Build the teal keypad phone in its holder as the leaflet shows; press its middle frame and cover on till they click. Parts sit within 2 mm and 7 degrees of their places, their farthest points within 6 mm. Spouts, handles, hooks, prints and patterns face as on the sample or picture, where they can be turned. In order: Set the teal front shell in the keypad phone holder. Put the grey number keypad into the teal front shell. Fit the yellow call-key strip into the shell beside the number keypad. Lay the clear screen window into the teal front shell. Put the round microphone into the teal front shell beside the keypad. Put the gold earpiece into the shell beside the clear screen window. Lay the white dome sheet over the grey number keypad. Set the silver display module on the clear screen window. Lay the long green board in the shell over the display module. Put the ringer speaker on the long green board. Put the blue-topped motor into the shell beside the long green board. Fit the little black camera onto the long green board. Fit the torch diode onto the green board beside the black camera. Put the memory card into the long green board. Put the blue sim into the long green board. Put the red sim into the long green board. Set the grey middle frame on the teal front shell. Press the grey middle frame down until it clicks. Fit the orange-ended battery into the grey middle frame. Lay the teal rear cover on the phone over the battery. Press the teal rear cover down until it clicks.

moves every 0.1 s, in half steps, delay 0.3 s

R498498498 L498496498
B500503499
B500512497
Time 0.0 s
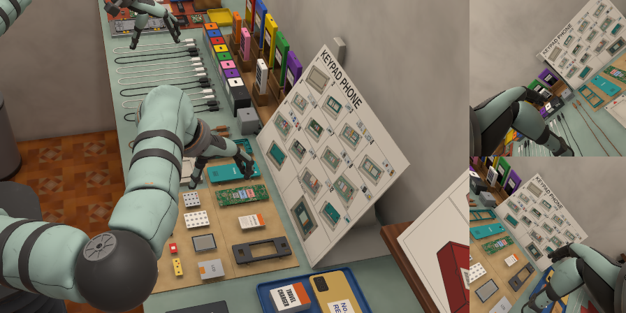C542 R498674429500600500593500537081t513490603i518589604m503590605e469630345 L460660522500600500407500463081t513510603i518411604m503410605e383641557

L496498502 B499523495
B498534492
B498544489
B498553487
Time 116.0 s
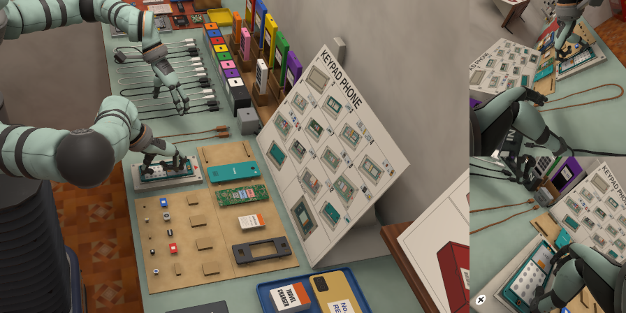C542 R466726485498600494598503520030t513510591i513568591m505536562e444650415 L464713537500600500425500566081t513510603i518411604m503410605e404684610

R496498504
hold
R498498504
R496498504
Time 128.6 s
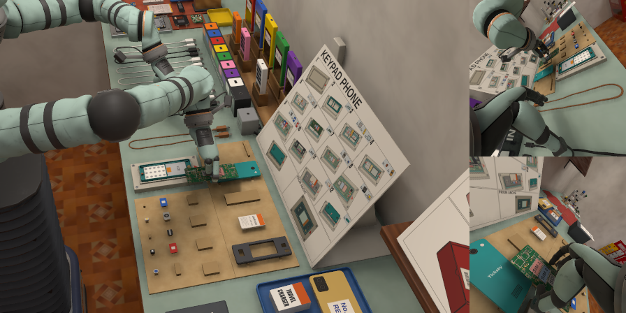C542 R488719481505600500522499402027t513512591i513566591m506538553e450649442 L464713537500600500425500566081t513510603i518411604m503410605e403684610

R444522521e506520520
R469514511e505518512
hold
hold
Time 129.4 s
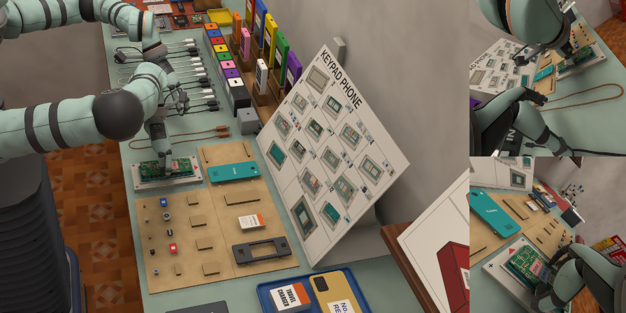C542 R467724489504600500521499402027t513512591i513566591m506538553e451652446 L464713537500600500425500566081t513510603i518411604m503410605e404684610

R496500498501502494500
R494502499503502490500
R496502498503502494500
R498502498
R498502500
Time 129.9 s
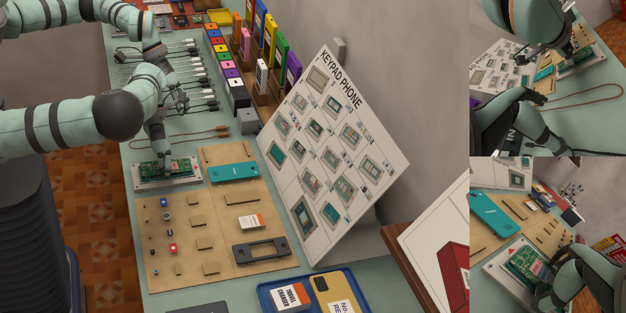C542 R466725489508600501520500402027t513512591i513566591m506538553e452652445 L464713537500600500425500566081t513510603i518411604m503410605e403684610

R498500500
hold
R498498498500500498500
hold
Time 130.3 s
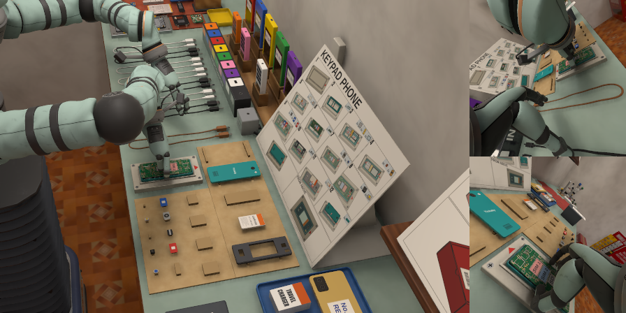C542 R466726489509600502520500402027t513512591i513566591m506538553e452653445 L464713537500600500425500566081t513510603i518411604m503410605e403684610

hold
Rt500505499i500495499
Rt500502500i500498500
Rt500499500i500501500
Rt499498500i500502500
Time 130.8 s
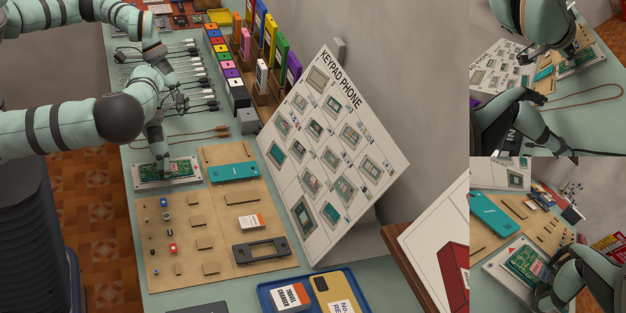C542 R466726489510600502520500402027t513512591i513566591m506538553e452653445 L464713537500600500425500566081t513510603i518411604m503410605e404684610

hold
Rt500498500m500499503
Rm500500505
Rm500500505
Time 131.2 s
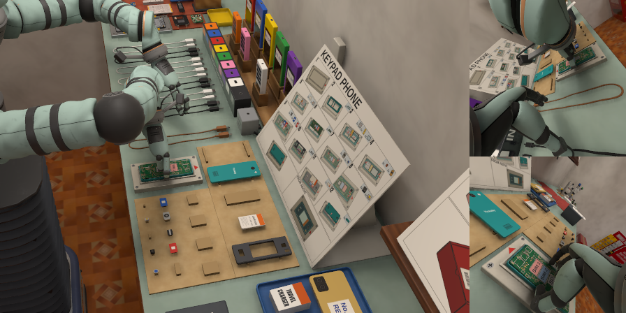C542 R466726489510600502520500402029t513511591i513568592m506538553e452653445 L464713537500600500425500566081t513510603i518411604m503410605e404684610

Rm500500505
R498492500m500500504
R498486500m500499504
R498482498m500500502
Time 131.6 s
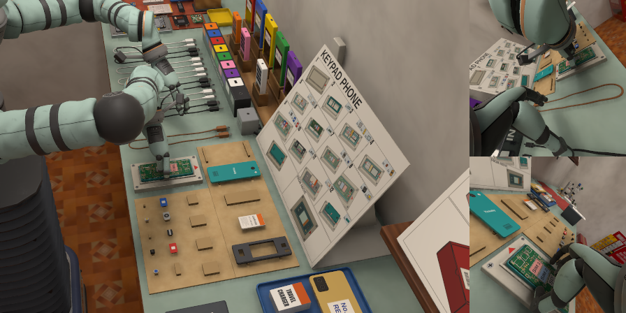C542 R466726489510600502520500402030t513510591i513568592m506537558e452653445 L464713537500600500425500566081t513510603i518411604m503410605e404684610

R496480498
R494482499
R494486497
hold
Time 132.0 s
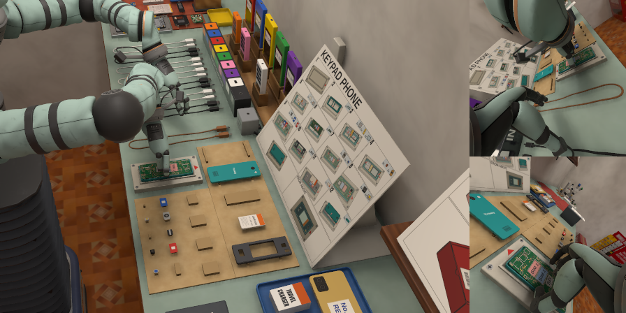C542 R466723489510600502520500402030t513510591i513568592m505537562e451651445 L464713537500600500425500566081t513510603i518411604m503410605e403684610

hold
hold
R467502493496498504500
R436508486493496509500
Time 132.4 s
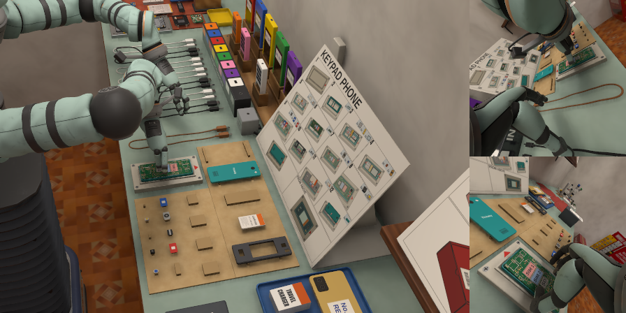C542 R466721489510600502520500402030t513510591i513568592m505537562e451650444 L464713537500600500425500566081t513510603i518411604m503410605e404684610

R428510482491496511500
R436510484491496511500
R461506489
R486500495498498504500
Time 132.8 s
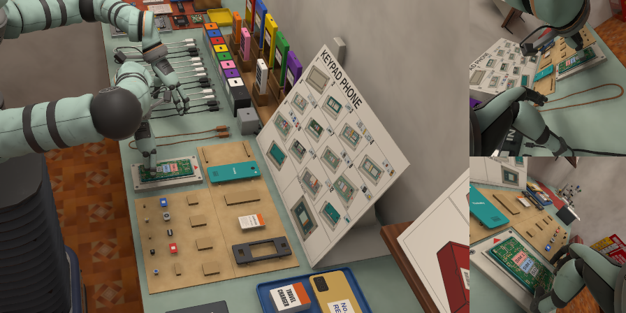C542 R455723486505600498522497403030t513510591i513568592m505537562e451651445 L464713537500600500425500566081t513510603i518411604m503410605e403684610

hold
hold
Rt500501500i500497500
Rt500504499i500495500
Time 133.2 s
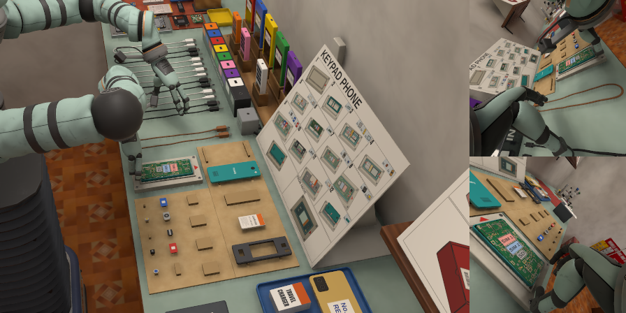C542 R450724485501600495524495403030t513510591i513568592m505537562e451651445 L464713537500600500425500566081t513510603i518411604m503410605e404684610

hold
Rt501506500i501495500
Ri501495500
Ri501495500
Rt500502500i500495500
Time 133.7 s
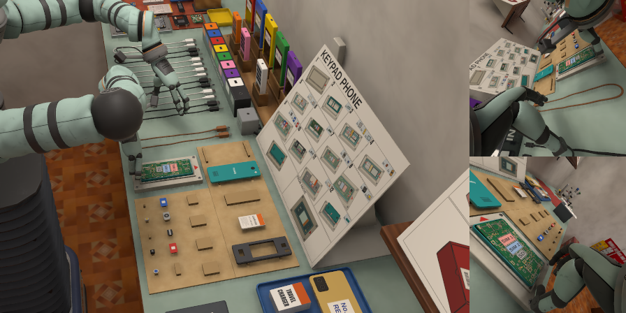C542 R450724485501600495524495403025t513513590i513564592m505537562e451651445 L464713537500600500425500566081t513510603i518411604m503410605e404684610

Ri500495500
Rt500502500i500495500
Rt501504500i501495500
Rt501505500i501495500
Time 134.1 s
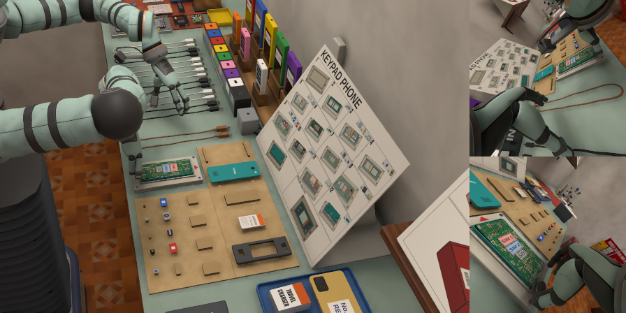C542 R450724485501600495524495403017t514517591i514558592m505537562e451651445 L464713537500600500425500566081t513510603i518411604m503410605e404684610

Ri501495500
Rt500504500i500495500
Rt500504500i500495500
Rt500504500i500495500
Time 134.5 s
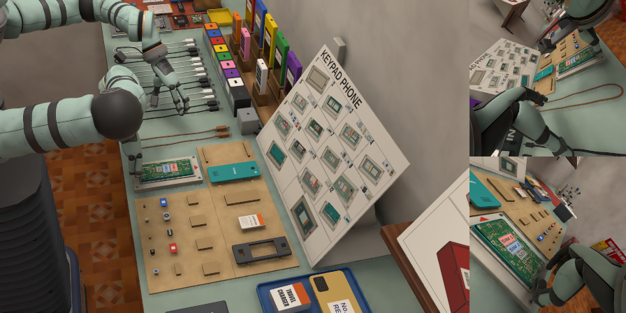C542 R450724485501600495524495403010t514521591i515552592m506537562e451651445 L464713537500600500425500566081t513510603i518411604m503410605e404684610

Rt500504500i501495500
Rt500504499i501495499
Rt500504499
Rt500505500
